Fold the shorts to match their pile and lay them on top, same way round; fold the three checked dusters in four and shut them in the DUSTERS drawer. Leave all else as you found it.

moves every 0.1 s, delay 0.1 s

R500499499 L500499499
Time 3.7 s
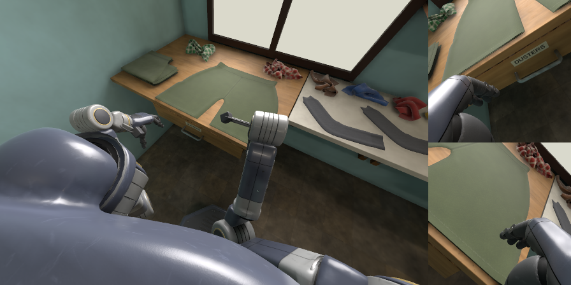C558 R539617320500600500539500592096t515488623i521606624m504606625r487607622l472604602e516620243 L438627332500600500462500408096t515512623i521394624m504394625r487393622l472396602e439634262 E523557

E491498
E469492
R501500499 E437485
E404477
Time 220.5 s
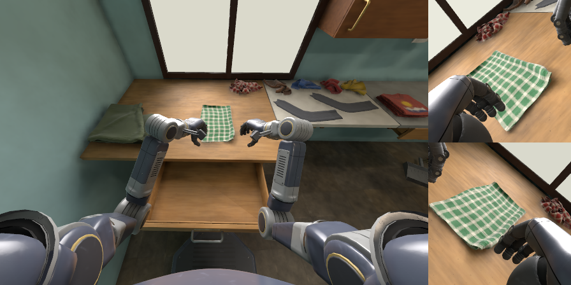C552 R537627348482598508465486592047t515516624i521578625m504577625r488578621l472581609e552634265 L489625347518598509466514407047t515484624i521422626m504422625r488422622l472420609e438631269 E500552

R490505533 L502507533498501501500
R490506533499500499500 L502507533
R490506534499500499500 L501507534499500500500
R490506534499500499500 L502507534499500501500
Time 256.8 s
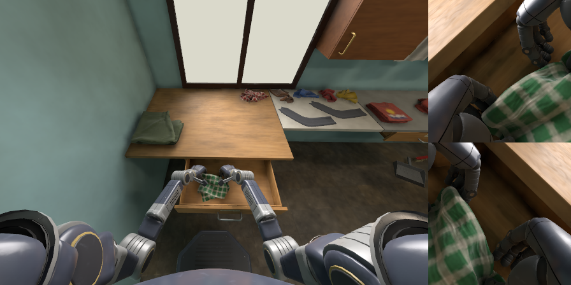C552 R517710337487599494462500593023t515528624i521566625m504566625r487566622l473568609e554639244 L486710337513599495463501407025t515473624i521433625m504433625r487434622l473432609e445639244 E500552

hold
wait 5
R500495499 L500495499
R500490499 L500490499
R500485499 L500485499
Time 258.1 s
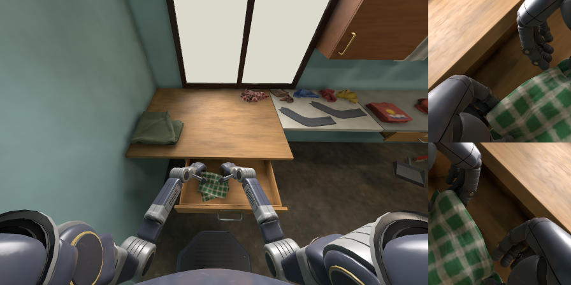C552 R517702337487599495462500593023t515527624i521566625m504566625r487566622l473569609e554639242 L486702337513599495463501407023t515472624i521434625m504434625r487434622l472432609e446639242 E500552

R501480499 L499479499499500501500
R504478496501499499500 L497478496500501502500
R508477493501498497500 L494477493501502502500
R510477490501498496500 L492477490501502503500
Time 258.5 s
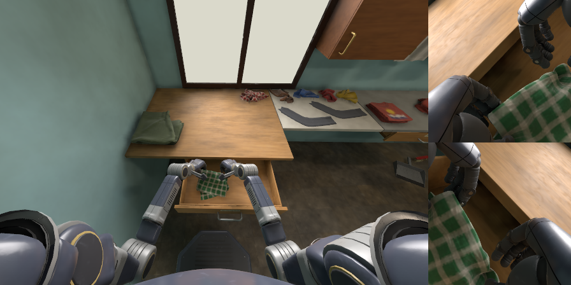C552 R518693336487599495461500592023t515527624i521566625m504566625r487566622l473569609e555639240 L485693336512599495462500407023t515472624i521434625m504434625r487434622l472432609e447639240 E500552

R511477490502497497500 L491477490502503503500
R515479490502496497500 L488479490502504503500
R519481491501495497500 L484481491501505503500
R523485491501494497500 L480485491501506503500
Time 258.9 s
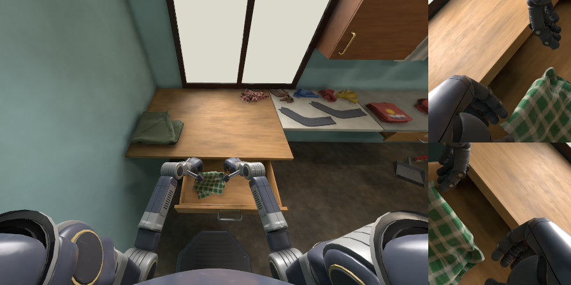C552 R523683333493600497457499590023t515527624i521566625m504566625r487566622l473569609e556639236 L480683332507600497458501409023t515472624i521434625m504434625r487434622l472432609e449639235 E500552

R528488492501493497500 L476488492501507503500
R529489491501492497500 L475489492501508503500
R529488492501493498500 L475488492502508503500
R523490493501494498500 L479490493501506502500
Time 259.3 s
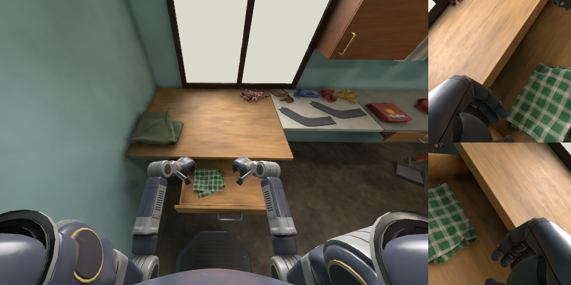C552 R535677329498600499448500585023t515527624i521566625m504566625r487566622l473569609e556639233 L470677329502600499449500414023t515472624i521434625m504434625r487434622l472432609e452639233 E500552

R516494495501496498500 L486494495500504501500
R509497497500498499500 L493497498
L497499499
hold
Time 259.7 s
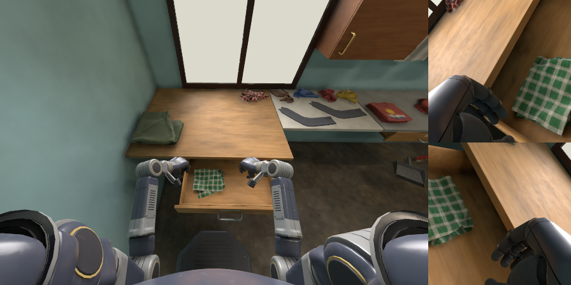C552 R543674327500600500442500582023t515527624i521566625m504566625r487566622l473569609e556639233 L463674327500600500443500418023t515472624i521434625m504434625r487434622l472432609e452639232 E500552

L500499499
Li500499500
Lt515495500i501489502m500495502r500499500
Lt539476492i502462498m499472505r499488502l499495500
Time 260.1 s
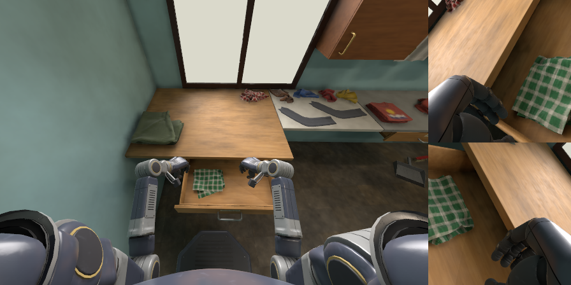C552 R543674327500600500442500582023t515527624i521566625m504566625r487566622l473569609e556639233 L463674327500600500443500418023t515472624i521434625m504434626r487434622l472432609e452639232 E500552

Lt550457477i504439485m500440496r497457499l495482498
Lt536444461i505438472m500428481r496441490l491464491
Lt504443455i503463478m501441472r496437474l490457482
Lt494464469i502484486m501469478l493467482
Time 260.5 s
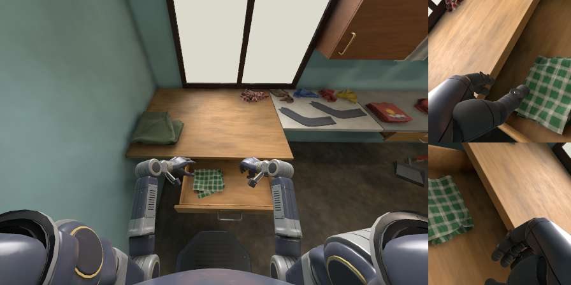C552 R543674327500600500442500582023t515527624i521566625m504566625r487566622l473569609e556639233 L463674327500600500443500418042t570425597i526368608m504367619r484385619l465406605e452639232 E500552

Lt490482485i501494494m501493493r500489492l498484489
Lt495497499i497507507m500510508r501500500l499492493
Lt496513509i491537524m499546522r501524516l500504503
Lt489528514i491571528m500589504r504572511l505540515
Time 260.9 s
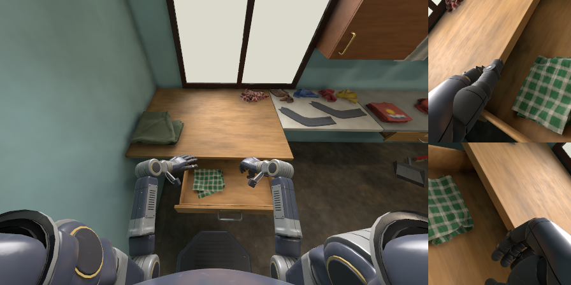C552 R543674327500600500442500582023t515527624i521566625m504566625r487566622l473569609e556639233 L463674327500600500443500418024t559398576i525363604m504355610r483362604l461380589e452639232 E500552

Lt478541509i495578516m502593466r506595477l514575497
Lt468544497i499559501m503560450r506573451l515570470
Li500529496m502520462r503529452l506541459
Lt485518494l505510471
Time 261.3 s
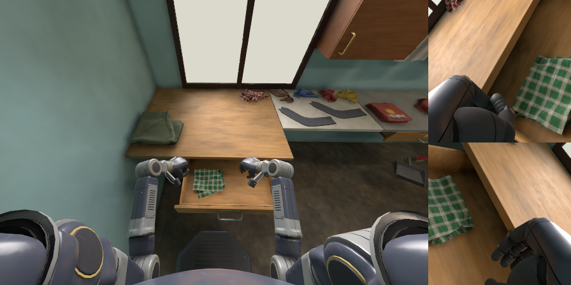C552 R543674327500600500442500582023t515527624i521566625m504566625r487566622l473569609e556639233 L463674327500600500443500418000t532443585i517447626m506455582r489459580l472458580e452639232 E500552

Lt495505498i500504499r500500493
R499499500501499500500t500496500i500505500m500505500r500505500l500505500 L500500499500501500500t498502499m500500499r500500498l501500495
R494500501501497500500t500487500i500513500m500513500r500511500l500511500 L501499496500503501500t498502499
R487500502502493499500t500479500i500521500m500519500r500518500l499520500 L502499493500506501500t498502499
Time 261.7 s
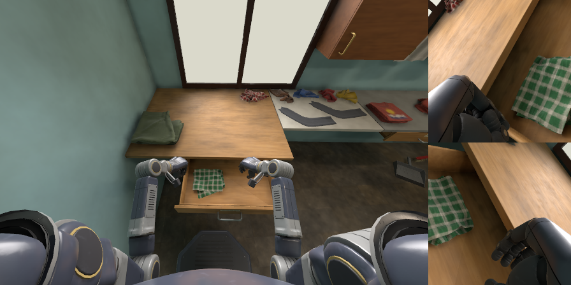C552 R543674327500600500442500581027t515526624i521568625m504568625r487569622l473571609e556639233 L463674326500600500442500418000t523454581i517451625m506457575r490460566l477461560e452639233 E500552

R479500504503489498500t500474500i500525500m500523500r500524500l500521498 L503498490499509502500
R474501506503486498500t500473500i500525500m500523501r500524501l500520495 L503498488498512502500t499500500
R472502507503485499500t500480499i500517499m500522500r500520500l501514494 L504498487498513502500
R471501507504485499500r500511499l500510495 L504498486498513503500
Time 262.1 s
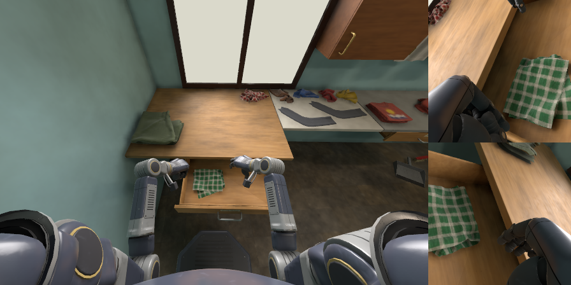C552 R533675330502600504428499569087t515495624i521599626m504596626r487597623l472596606e556639236 L464673322497600498430496428000t521456580i517452625m506457575r490460566l478461560e452639233 E500552

R472501506504485498500t500496499i500504499r500507499 L505497486498514503500
R472501505503485498500l499503499 L505497486498514502500
R472501506503485498500 L504498486498513502500
R472502506504485498500 L504498486498513502500
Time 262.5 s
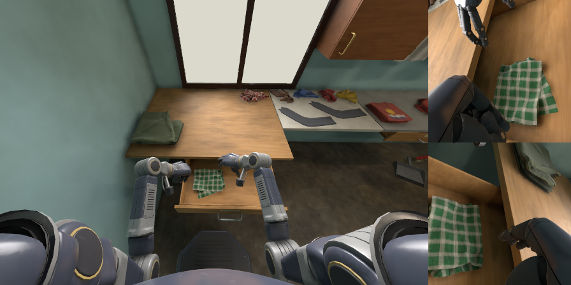C552 R520675333503599510414498550096t515488623i521603625m504606626r487606622l472604602e554639243 L466672316492600496417492444000t521456580i517452625m506457575r490460566l478461560e452639233 E500552

R472502506504486499500 L504497486498513502500
R472502506503486499500 L505498487498513503500
R476507506503487499500 L508502490498512503500
R481514506504488499500 L511507494499510502500
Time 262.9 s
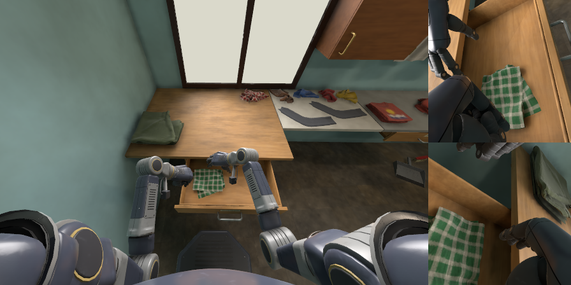C552 R508677336503599516405498530096t515488623i521604625m504606626r487607622l472604602e552638250 L468672311487599496408487462000t521456580i517452625m506457575r490460566l478461560e452639233 E500552

R485520506504490499500e492498510 L515512497499509502500
R487525506503491500500 L518515500499509502500
R488526506503492500500 L518516501500508502500
R489526506503492500500 L518516501500508502500
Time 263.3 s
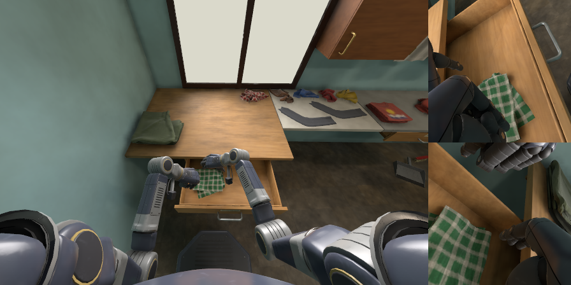C552 R501687340501598521401498515096t515488623i521604625m504606626r487607622l472604602e549637255 L475677310484599496404483476000t521456580i517452625m506457575r490460566l478461560e450639235 E500552

R488526506503492500500 L519516501500508502500
R489526506503493500500 L518515501500508502500
R491521504503494500500 L514512500500506501500e491499511
R494514503502495500500 L510508501500504501500e492499509
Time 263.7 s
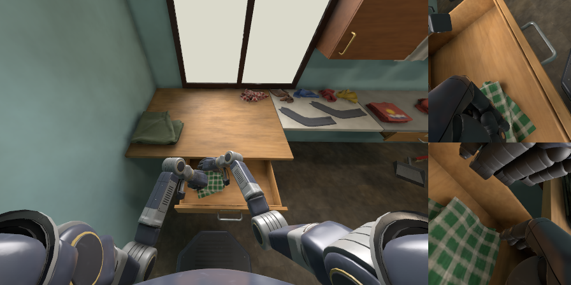C552 R496699342499597525400498503096t515488623i521604625m504606626r487607622l472604602e547635261 L483685311480598498403480488000t521456580i517452625m506457575r490460566l478461560e448639239 E500552

R497506501 L504504500
L502501499500501500500
R500499499
hold
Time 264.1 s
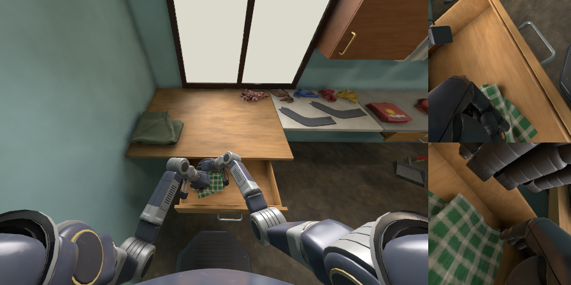C552 R494701343498597526400498500096t515488623i521604625m504606626r487607622l472604602e546634263 L485686311479598498403479491000t521456580i517452625m506457575r490460566l478461560e446639241 E500552

L500499499
hold
L500500499
R500501499 L500504499
R500503499 L501509499
R500505500 L501514499
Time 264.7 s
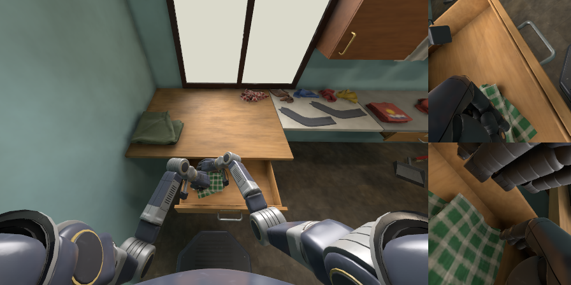C552 R494702343498597526400498500096t515488623i521604625m504606626r487607622l472604602e546634264 L485688311479598498403479491000t521456580i517452625m506457575r490460566l478461560e446639241 E500552

R501506500 L501518499
R501507499 L502519499
R500507499 L502519499
R500507499 L501519499
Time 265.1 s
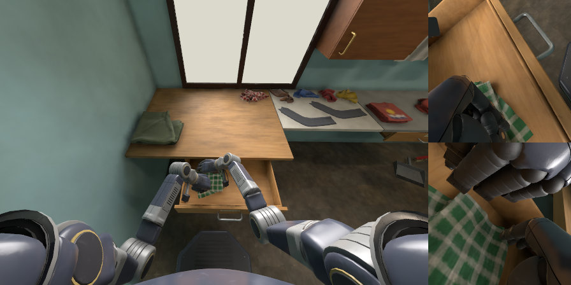C552 R494705343498597526400498500096t515488623i521604625m504606626r487607622l472604602e546634264 L485696311479598498403479491000t521456580i517452625m506457575r490460566l478461560e446639241 E500552

R500506499 L501519500
R500506499 L501519500
R500506499 L501517499
R500505499 L501513499
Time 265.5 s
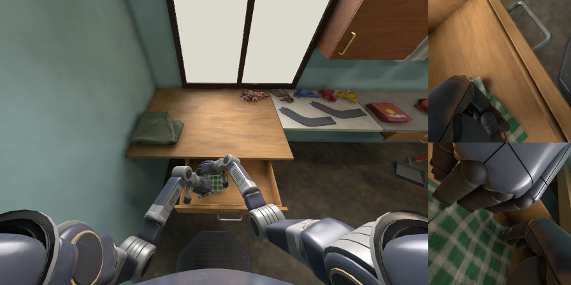C552 R494708343498597526400498500096t515488623i521604625m504606626r487607622l472604602e545633265 L486705311479598498403479491000t521456580i517452625m506457575r490460566l478461560e446639242 E500552

R500503499 L501508499
R501502499 L501506499
R501502499 L500506499
R500502499 L500506499
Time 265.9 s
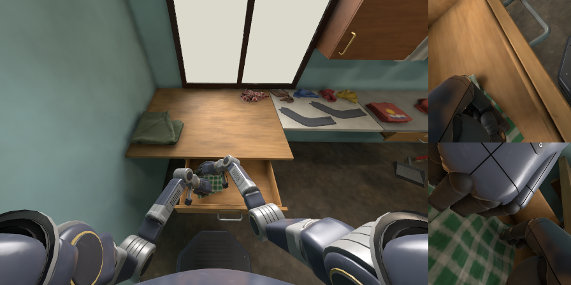C552 R494710343498597526400498500096t515488623i521604625m504606626r487607622l472604602e545633266 L486709311479598498403479491000t521456580i517452625m506457575r490460566l478461560e445639243 E500552

R500502499 L500506499
R500502499 L500505499
L500503500
hold
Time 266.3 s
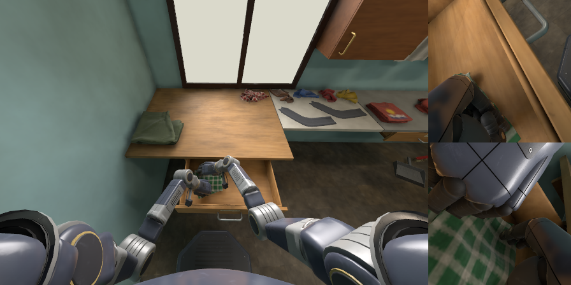C552 R494711343498597526400498500096t515488623i521604625m504606626r487607622l472604602e545633267 L486711311479598498403479491000t521456580i517452625m506457575r490460566l478461560e445639243 E500552

L500500499
hold
Rt501499500
hold
Rt501500500
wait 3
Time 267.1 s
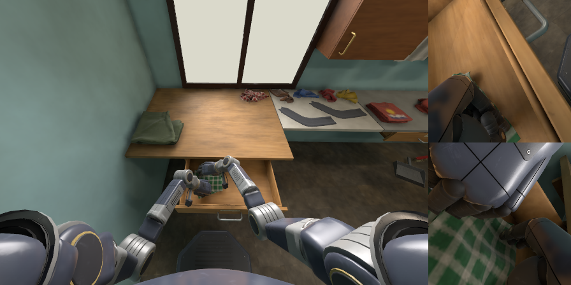C552 R494711343498597526400498500096t515487623i521604625m504606626r487607622l472604602e545633267 L486712311479598498403479491000t521456580i517452625m506457575r490460566l478461560e445639243 E500552

hold
hold
Rt501501500
hold
hold
hold
Rt500499500
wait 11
R500501499 L500501499
R500502499 L500502499
R500502500
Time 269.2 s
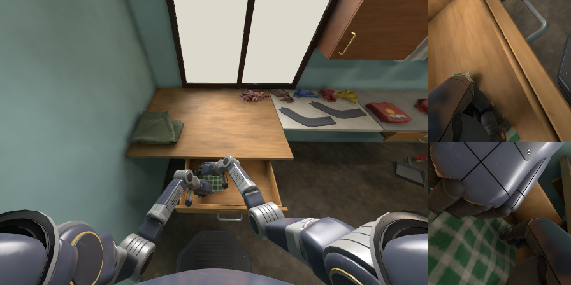C552 R494711343498597526400498500096t516487623i521604625m504606626r487607622l472604602e545633267 L486712311479598498403479491000t521456580i517452625m506457575r490460566l478461560e445639243 E500552

hold
Rt500501500
R501499499
Ri500502499
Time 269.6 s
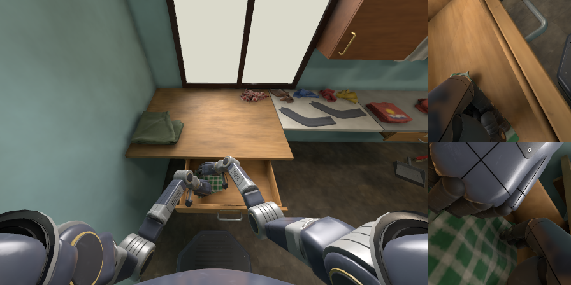C552 R494712343498597526400498500096t515487623i521604625m504606626r487607622l472604602e545633267 L486712311479598498403479491000t521456580i517452625m506457575r490460566l478461560e445639244 E500552

Rt499501500
hold
hold
R500501499 L500501500
R500502499t500499501i500504499 L500502500
